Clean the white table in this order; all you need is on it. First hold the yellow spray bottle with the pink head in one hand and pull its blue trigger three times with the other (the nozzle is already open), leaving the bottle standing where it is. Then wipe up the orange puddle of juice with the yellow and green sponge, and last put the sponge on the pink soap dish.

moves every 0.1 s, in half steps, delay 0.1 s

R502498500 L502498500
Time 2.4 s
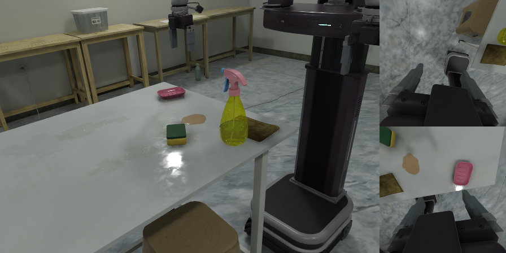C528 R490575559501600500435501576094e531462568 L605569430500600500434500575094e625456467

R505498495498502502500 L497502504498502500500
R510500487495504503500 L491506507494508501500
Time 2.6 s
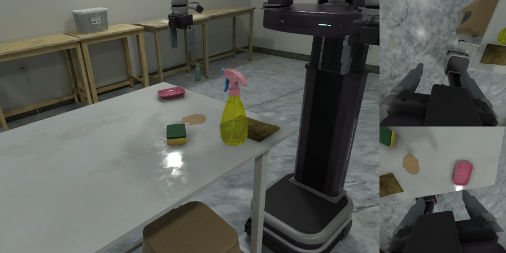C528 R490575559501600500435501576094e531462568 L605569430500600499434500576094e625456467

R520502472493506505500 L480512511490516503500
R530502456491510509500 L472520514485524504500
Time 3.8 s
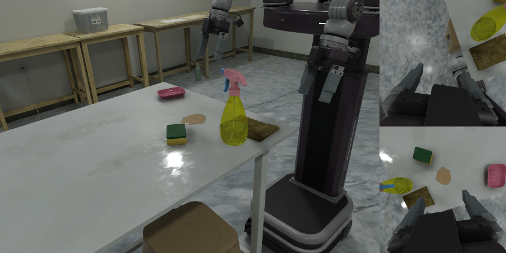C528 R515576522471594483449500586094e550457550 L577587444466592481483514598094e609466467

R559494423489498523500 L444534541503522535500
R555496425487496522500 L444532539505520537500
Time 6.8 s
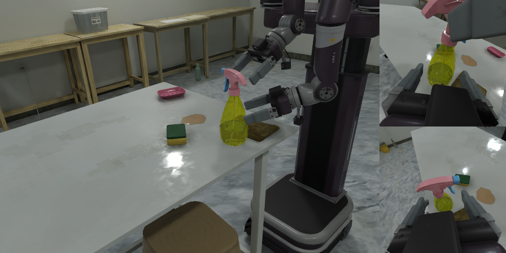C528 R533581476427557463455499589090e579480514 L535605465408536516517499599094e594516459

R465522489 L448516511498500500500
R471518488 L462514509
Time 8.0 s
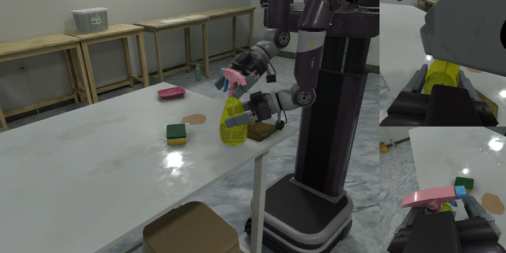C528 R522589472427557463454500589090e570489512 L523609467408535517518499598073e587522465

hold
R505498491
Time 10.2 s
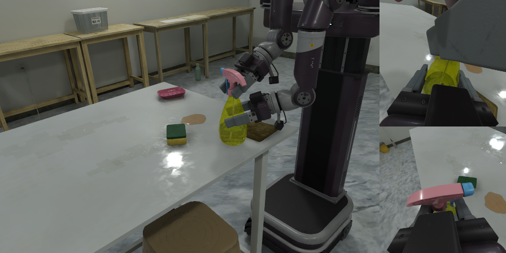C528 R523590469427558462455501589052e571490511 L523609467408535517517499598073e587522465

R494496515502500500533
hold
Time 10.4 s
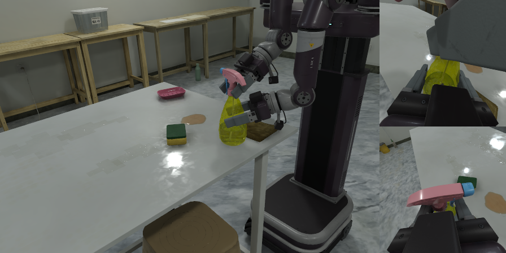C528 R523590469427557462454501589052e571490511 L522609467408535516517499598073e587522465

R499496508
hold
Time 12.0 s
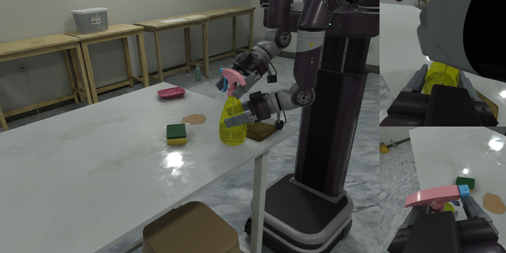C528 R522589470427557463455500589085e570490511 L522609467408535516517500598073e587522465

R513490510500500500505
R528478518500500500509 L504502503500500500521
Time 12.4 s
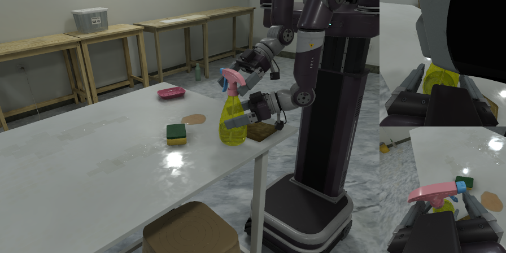C528 R526586473427557463454500589094e572487512 L523610467408536516517499598094e587522465

R542458548513494494500
R516474549524488489500 L502496502
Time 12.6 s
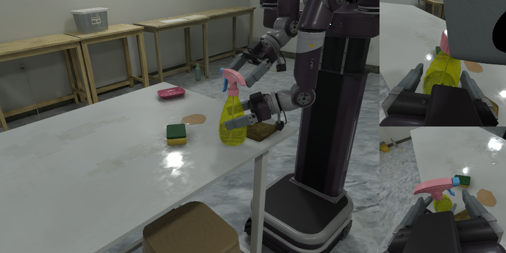C528 R532581477428558463454499589094e577481514 L523609467408535516517499598094e587522465

R493486550530484484500 L510496501
R481494552531484482500 L523490497
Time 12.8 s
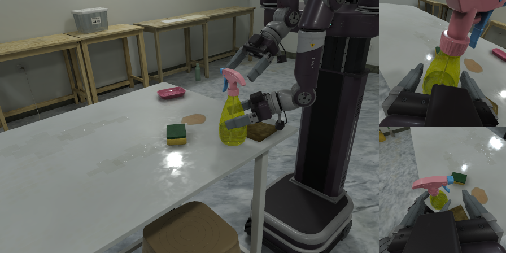C528 R533579482433565465449493586094e577475518 L523609467408535516517499598094e587522465

R471502552531484480500 L543480494
R465508552529484478500 L562472492
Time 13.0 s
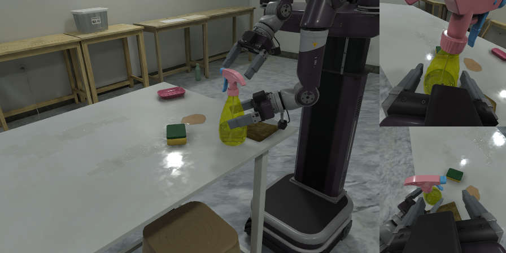C528 R531579487440573469443488581094e573470521 L526608467408536516517500599094e588521464

R457516547527482478500 L574466490
R450522542525480477500 L580460489
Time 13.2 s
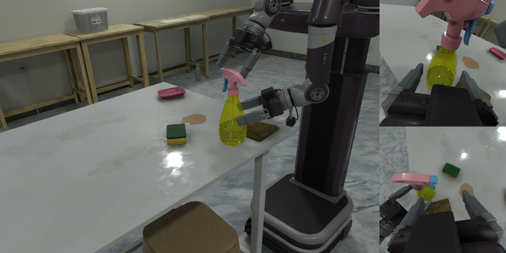C528 R527580492448581473437485576094e567467525 L533605465408536516517500599094e591518461

R443530535521478477500 L574456490
R438538528517476476500e454510512 L564456491e540460461
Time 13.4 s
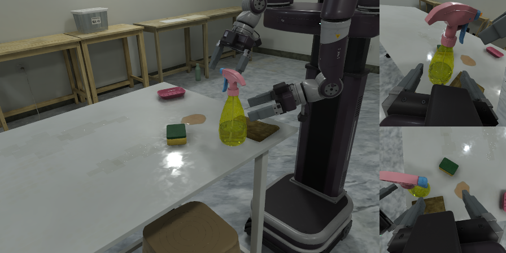C528 R522583496457587477430484570094e560466528 L542601464408536516517500599094e596513457

R433540519513472478500 L545466494
R428542510509468479500 L529476498
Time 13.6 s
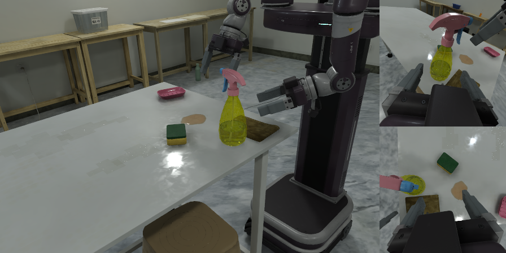C528 R515587498467592479423487562094e552468530 L548597463408536516517500599094e600509453

R427540502504466482500 L512486502
R432540493502464488500
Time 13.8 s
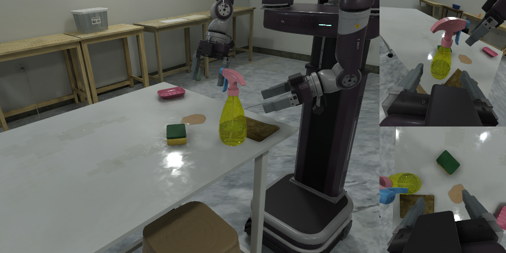C528 R508592499477595478415492552094e544473533 L550595462408536516517500599094e602506451

R435536485499462492500 L502498502
R440534478497462495500
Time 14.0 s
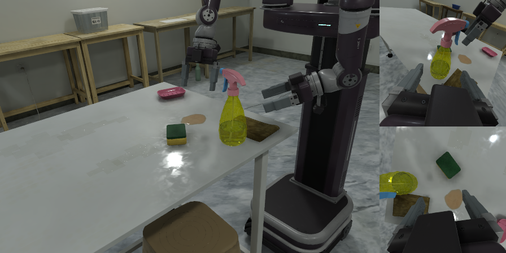C528 R501596498485596475408496540094e537479535 L550595463408536516517500598094e603506451

R443530472496462499500
R448526467496462501500
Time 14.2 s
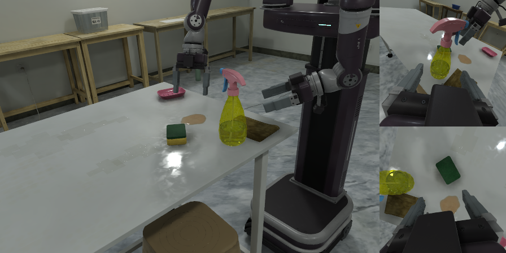C528 R494600495491596472404498527094e532486536 L550595462408536516517500598094e603506451

R452522465493462505500
R458518466493466507500
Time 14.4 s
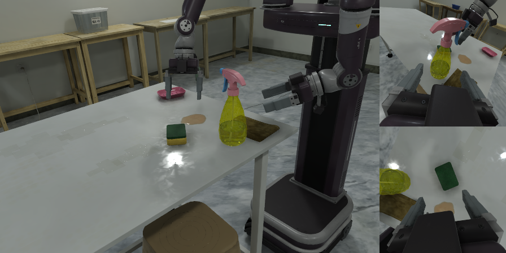C528 R489603492495595470401498513094e529493536 L550595462408536516517500598094e603506451

R468512471493474507500
R481508479495482505500
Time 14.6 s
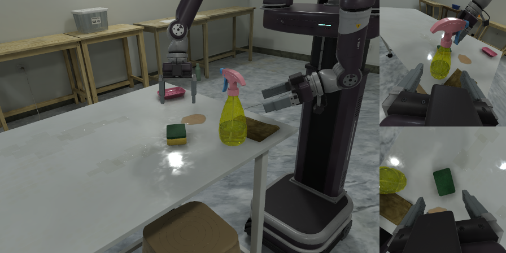C528 R484605488497595468400497501094e526499536 L550595462408536516517500598094e603506451

hold
R499500496
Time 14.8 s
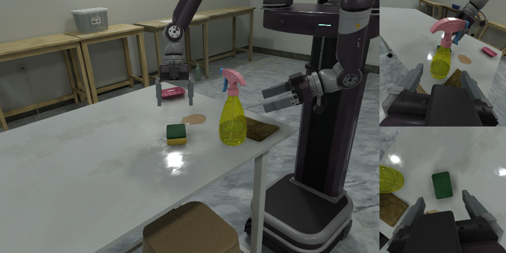C528 R482606487497594466400495495094e525502536 L550595462408536516517500598094e603506451

hold
hold
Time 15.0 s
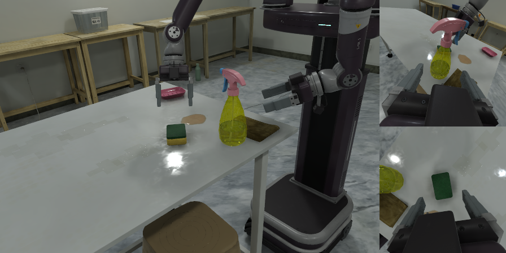C528 R482606486497594466400495495094e525503535 L550595462408536516517500598094e603506451

hold
hold
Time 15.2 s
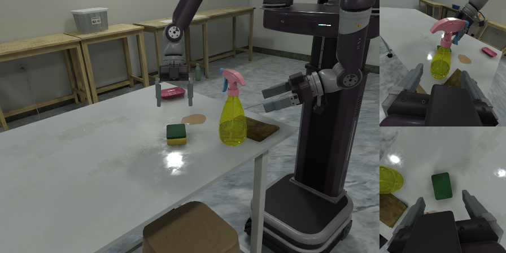C528 R482606486497594466400495495094e525503535 L550595462408536516517500598094e603506451

R502498500 L502498500
hold
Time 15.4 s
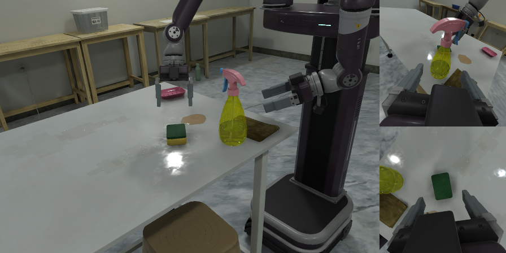C528 R482606486497594466400495496094e525503535 L550595462408536516517500598094e603506451

hold
R502496500 L502500500
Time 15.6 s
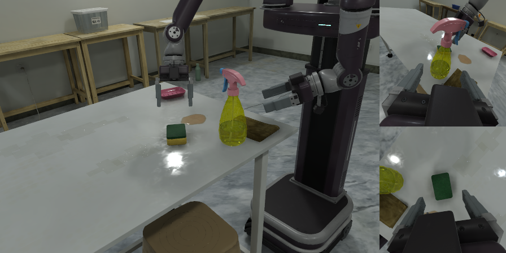C528 R482606486497594466400495496094e525503535 L550595462408536516517500598094e603506451

hold
hold
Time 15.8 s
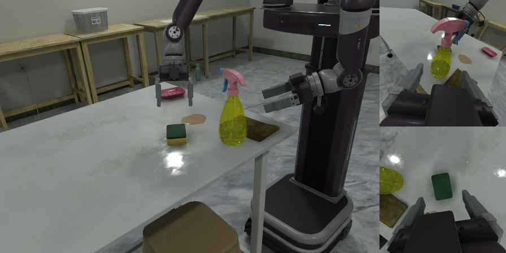C528 R482606486497594466400495496094e525503535 L550595462408536516517500598094e603506451

R502512498500500498497
R503530496501500496490
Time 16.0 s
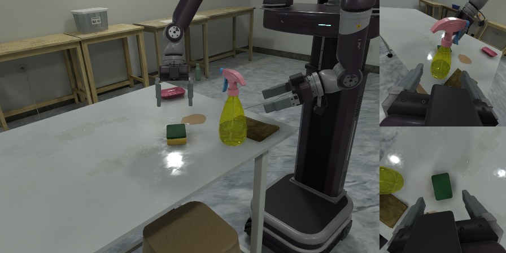C528 R482606486497594466400495496094e525503535 L550595462408536516517500598094e603506451

R503556490501498494500
R504574484499498492500
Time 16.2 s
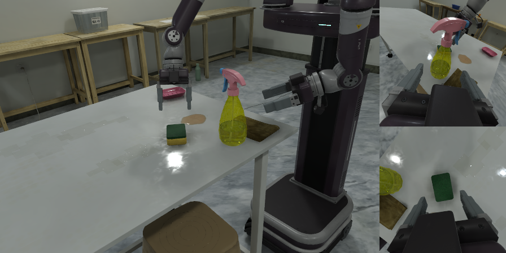C528 R482610485499594466400497495084e524507535 L550595462408536516517500598094e603506451

R503574480
R502560482
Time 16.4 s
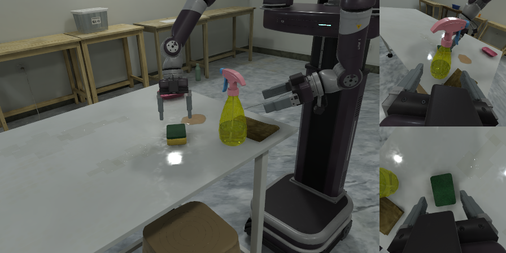C528 R483619483502594466400500495084e524516534 L550595462408536516517500598094e603506451

R504544486
R503530490
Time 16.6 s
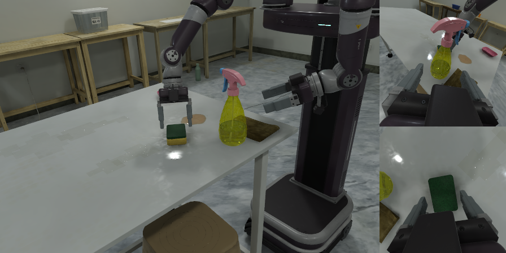C528 R482625481502594466400501494084e524524533 L550595462408536516517500598094e603506451

R503514494
R502504498
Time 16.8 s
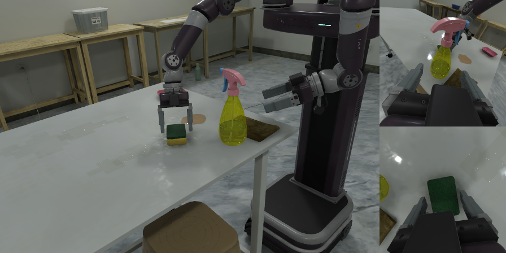C528 R483628480502594466400500495084e525529533 L550595462408536516517500598094e603506451

hold
R502498502500500500463
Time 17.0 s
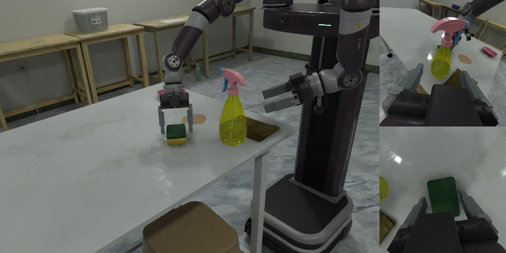C528 R483628480502594466400500495084e525530533 L550595462408536516517500598094e603506451

hold
hold
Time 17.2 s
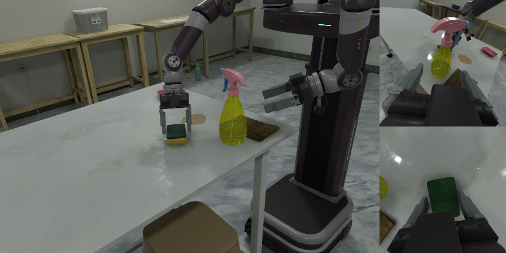C528 R483628480502594466400500495060e525531533 L550595462408536516517500598094e603506451

hold
hold
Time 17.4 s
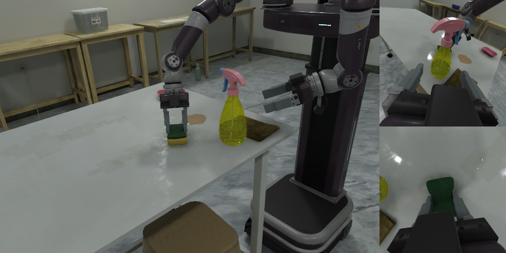C528 R483627480502594466400500495048e525530533 L550595462408536516517500598094e603506451

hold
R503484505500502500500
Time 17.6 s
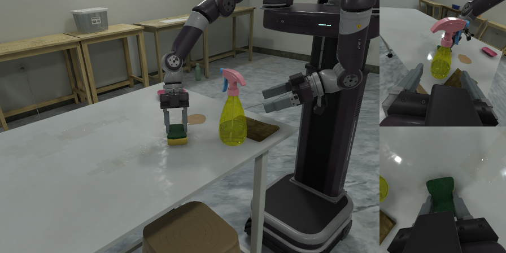C528 R483628480502594466400500495048e525530533 L550595462408536516517500598094e603506451

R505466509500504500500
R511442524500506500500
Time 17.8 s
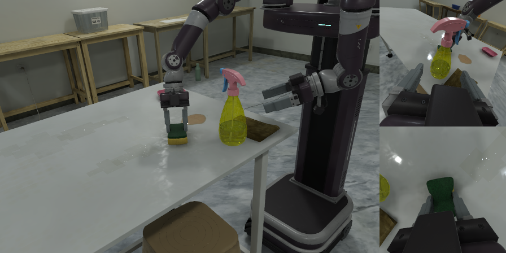C528 R483626480502594466400500496048e525529533 L550595462408536516517500598094e603506451

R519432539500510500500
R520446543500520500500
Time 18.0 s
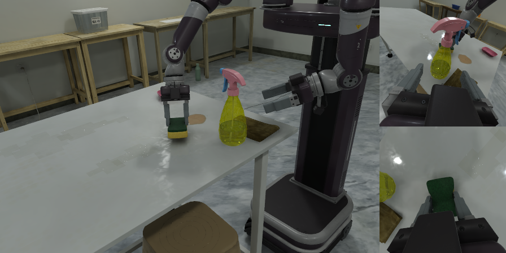C528 R484620483500594466400500498054e525521533 L550595462408536516517500598094e603506451

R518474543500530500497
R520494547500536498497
